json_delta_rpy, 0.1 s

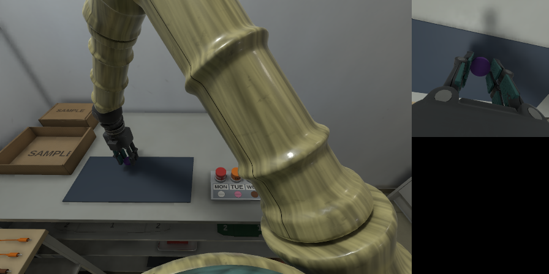R 714 46 66, 0 0 -100, -51 -86 0, 38. Base. Head -24 42. Camera 127 -34 638, 67 -31 -67, -41 -91 0

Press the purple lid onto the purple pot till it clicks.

{"arm": {"position": {"x": -10.8, "y": -18.8, "z": 6.2}, "grip": 0.00}}
